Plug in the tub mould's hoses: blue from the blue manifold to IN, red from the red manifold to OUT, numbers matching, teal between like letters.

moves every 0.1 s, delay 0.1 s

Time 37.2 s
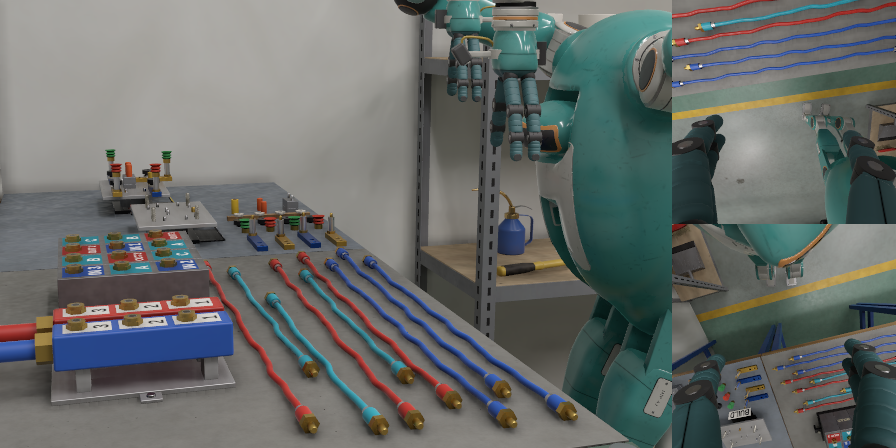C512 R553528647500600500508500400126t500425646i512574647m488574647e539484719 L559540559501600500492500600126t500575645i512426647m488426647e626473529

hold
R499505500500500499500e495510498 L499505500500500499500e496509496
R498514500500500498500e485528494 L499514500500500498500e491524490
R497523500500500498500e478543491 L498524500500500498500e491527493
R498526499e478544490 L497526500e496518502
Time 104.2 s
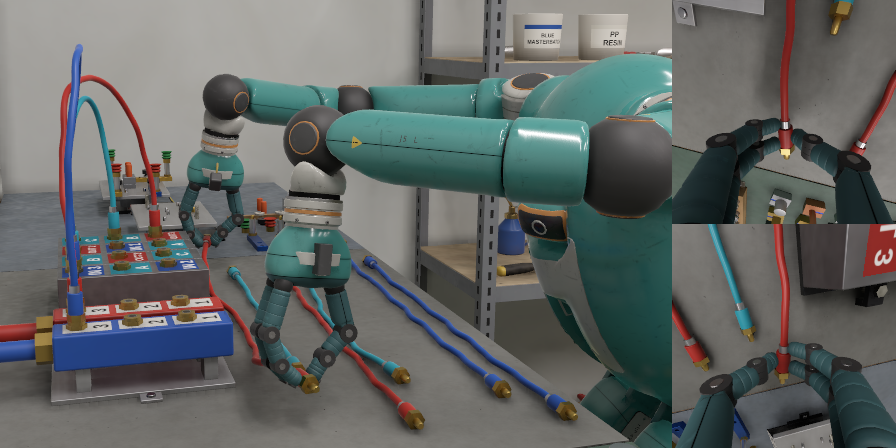C512 R448584622480598510403482487008t500486644i512512646m488511646e507538672 L491586474490598481589518543009t500515644i512488646m488490646e566532458

R504476494494514510500 L495477507499486512500
R505476494493514510500 L495479508500487512500
R505476493492514509500e503491509 L495479508501487512500
R504477493492513509500 L494479508502487512500
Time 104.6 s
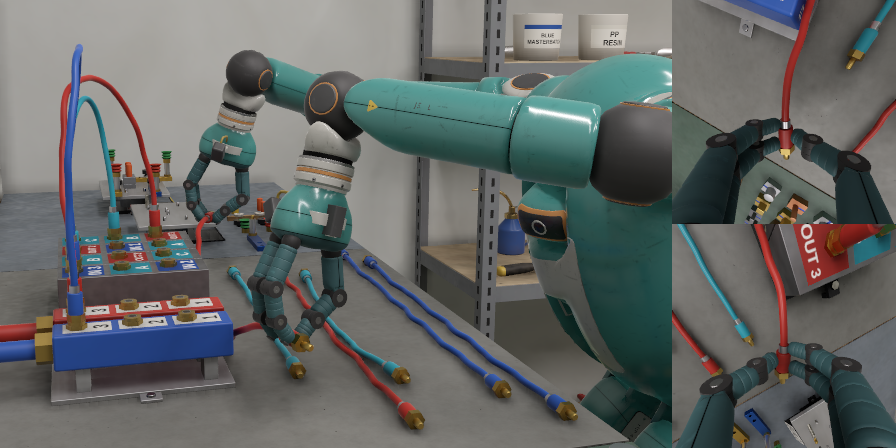C512 R449574619469595506405469507008t500486644i512512646m488511646e508536675 L488578477478595478576531558009t500515644i512489646m488490646e567530457

R505479491492513509500 L493480509502487513500
R506480491490513509500 L492481511503488513500t500477489i500520491m500519491e502492500
R506481491489512509500 L492483511504489513500t500474487i500522489m500521489e502493500
R507483490488511509500t500524487i500480490m500480490 L491484512505489513500t500471484i500525487m500524487
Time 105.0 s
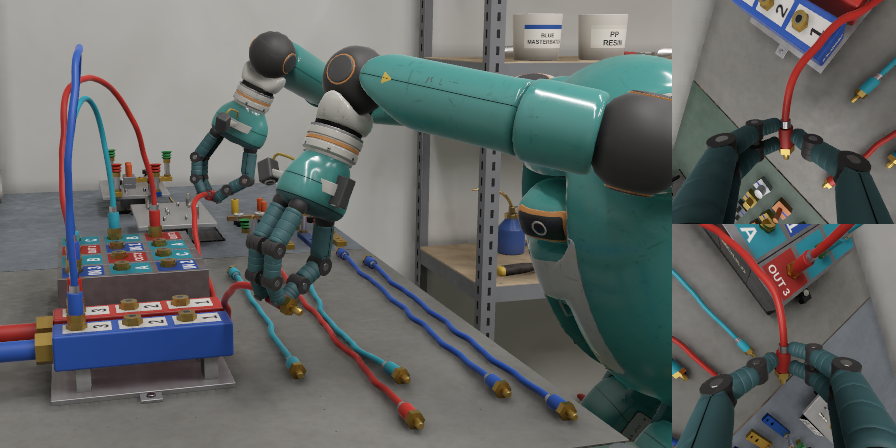C512 R451564615456590501414458530008t500486644i512512646m488511646e509533678 L485569481464590476556542572009t500515644i512489646m488490646e568528457

R507485488487510508500 L490487512506490513500t500470483i500526486m500525487
R507487488486509507500t500523488i500482491m500481491 L489488513508492514500
R507489487485508507500 L489491514509493515500t500475486i500522488m500521489
R508493486484506507500 L489493515509494515500t500478489i500518492m500517492
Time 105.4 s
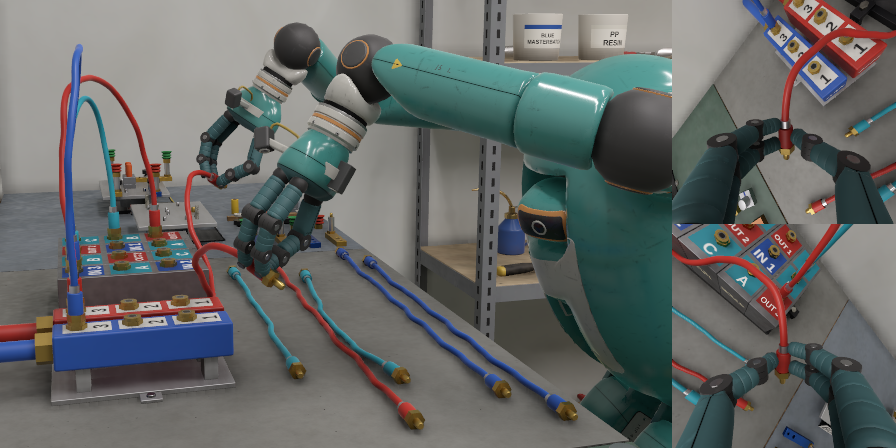C512 R454558610445583491426457551008t500486644i512512646m488511646e510533681 L480563487450584478536543583008t500515644i512489646m488490645e569527457

R508495486483505507500 L488496515510496514500
R508499487483503506500 L487499516511498514500
R508501486483501505500 L487501515512499515500
R508502485482501505500 L487502515512500515500
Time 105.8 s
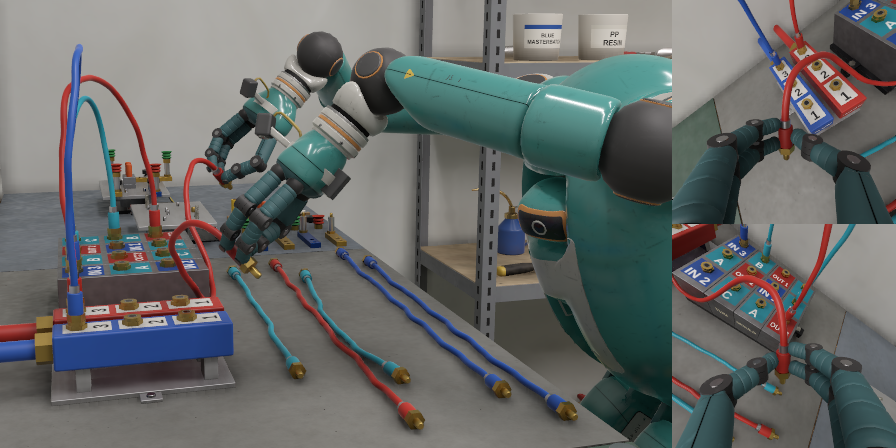C512 R457556603436573475433464565008t500486644i512512646m488511646e512538685 L474561494434574487523536590009t500515644i512489646m488490646e570529456

R507503485482500506500 L486502516512500514500
R505504484483500506500e507518509 L485504516512500514500
R504504483483500506500 L484504516511501515500
R502504482483500506500 L483505515511501515500
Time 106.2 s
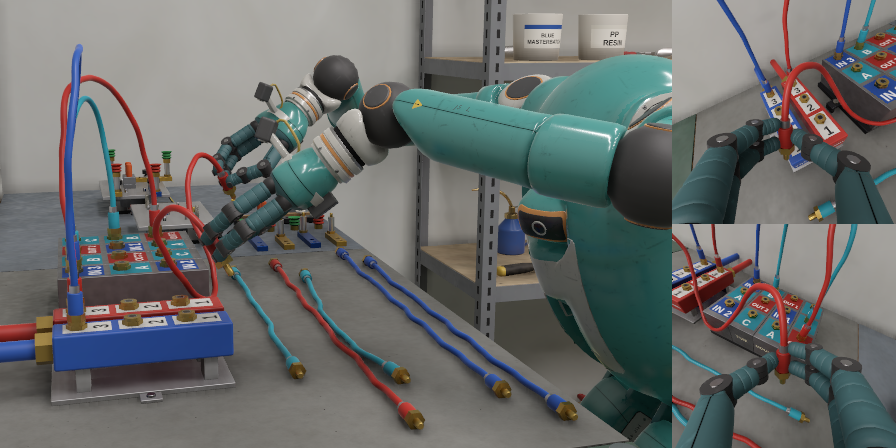C512 R460557596430558458436477573008t500486644i512512646m488511646e516546689 L468562501419559499516523596009t500515644i512489646m488490646e572535455

R500504481483500506500 L481504515511501516500e497522502
R495505478485500506500 L478505514510500516500
R488505476486500506500 L475507513509500516500
R476506472489500506500 L472508509506500515500
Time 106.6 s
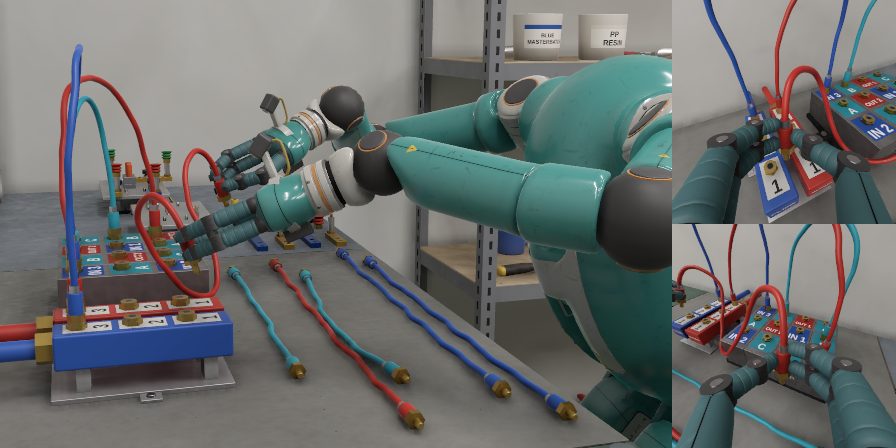C512 R459558586426540446437489577008t500486644i512512646m488511646e517558688 L458564508408538508513511598009t500515644i512489646m488490646e570545456

R466506469492500506500e492518470 L470507506503500514500t500476488i500520490m500519491
R462505468494500507500t500524487i500480490m500480490 L474506504502500512500
R461505469495500507500t500527485i500478489m500477489 L480505502501500509500t500473485i500522488m500521489
R463506471495500507500t500530482i500475487m500475487 L486503501501500506500t500474486i500522489
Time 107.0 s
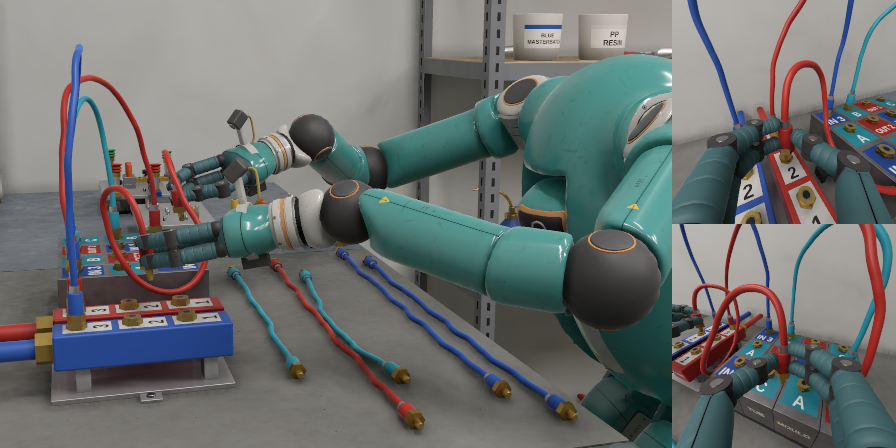C512 R444560573423526442438493578008t500486644i512512646m488511646e514567675 L446566511402520510511509599009t500515644i512489646m488490646e565561462

R467504474495500507500t500531480i500474486m500474486 L490502501500500504500t500478489i500519491m500517492
R474503479495500506500e496506473 L494501501500500503500i500518491
R480502485496500504500t500531481 L496500500
R488501491498500503500t500529483i500476487m500475487 L498499500500500501500
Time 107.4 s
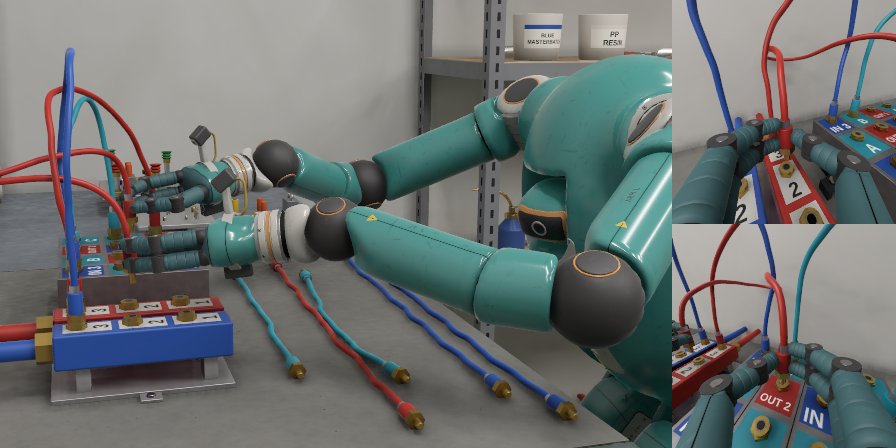C512 R429562562422514440438493578007t500487644i512512646m488511646e512571659 L442567511402514509511509599009t500515644i512489646m488490645e562567466

R494499496t500524487i500480490m500480490
R498500498t500522489i500482491m500481491 L500500500
R499500500499501500500
hold
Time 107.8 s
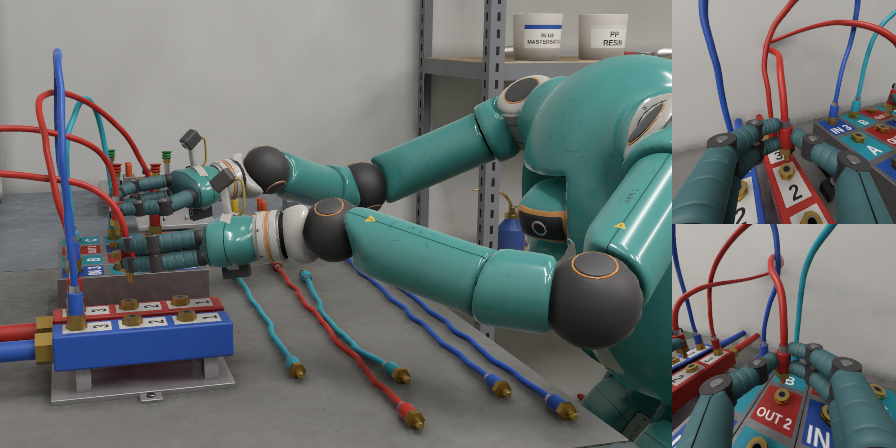C512 R428562560421513440439492579008t500486644i512512646m488511646e512572657 L442567511401514510511509599009t500515644i512489646m488490645e562567466

R500500500500500500500
hold
hold
R503506502501500500500 L502506500499500504500
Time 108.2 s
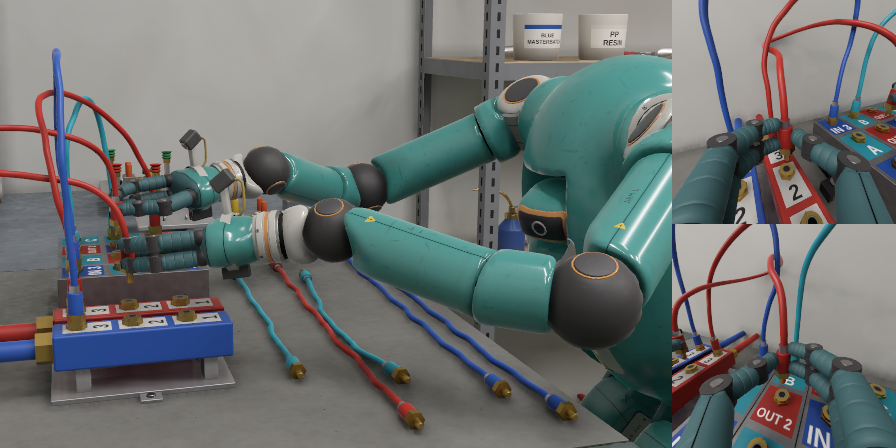C512 R428562560421513440439492579008t500486644i512512646m488511646e512572657 L442567511401514510511509599009t500515644i512489646m488490645e562567466

R505512503502500501500 L505513499499500507500e511531509
R503513501 L503513499500500505500e509528510
R499508498 L499507499
R497505498 L497504500t500476488i500520490m500519491
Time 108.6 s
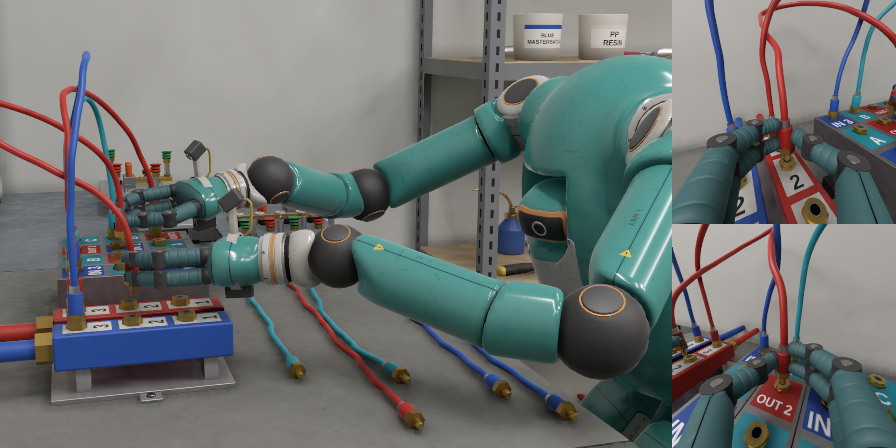C512 R429566561421513440439490579008t500486644i512512646m488511646e513574658 L443571511401508510510510599009t500515644i512489646m488490645e565576469

R497505498 L497506501t500478489i500518491m500517492
R498504498 L497504501
R498504499 L498504500
R499505500 L499505500
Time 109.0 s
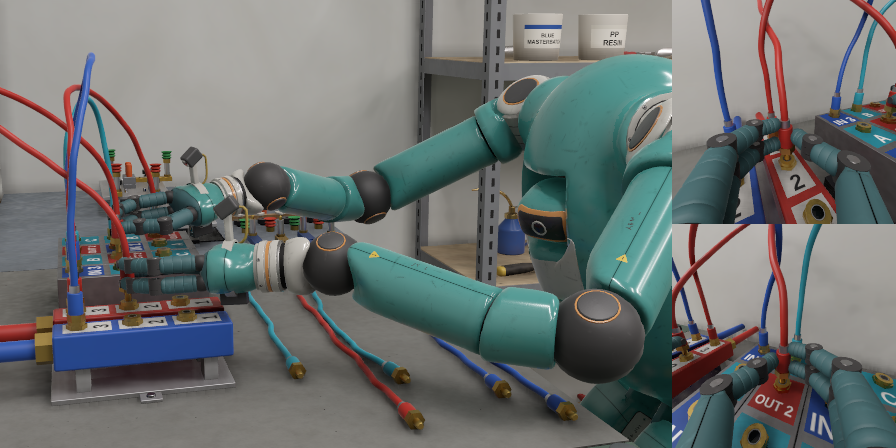C512 R428568560421513440439490579008t500486644i512512646m488511646e513575656 L441573511401507510510510599009t500515644i512489646m488490645e565578470

R500507500 L500508500
R499507500t500526486i500479490m500478490 Lt500476488i500520490m500519491
Rt500529483i500476488m500476488 Lt500473485i500523488m500521489
Rt500531481i500474486m500474486 Lt500470483i500525487m500524488
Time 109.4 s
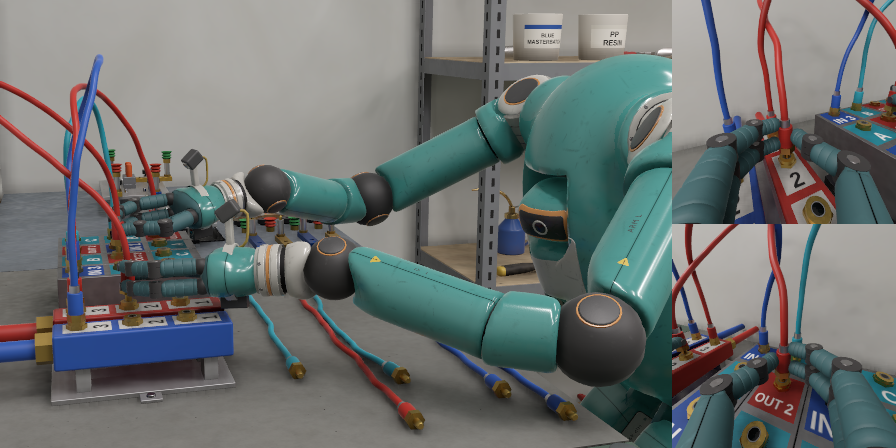C512 R428569560421512440439490579008t500486644i512512646m488511646e514576656 L442574511401507510510510599009t500515644i512489646m488490645e565579471

Lt500469482i500526486m500525487
R499506500
L499506500
R499509499501500498500 L499509500
R498513499 L499513500
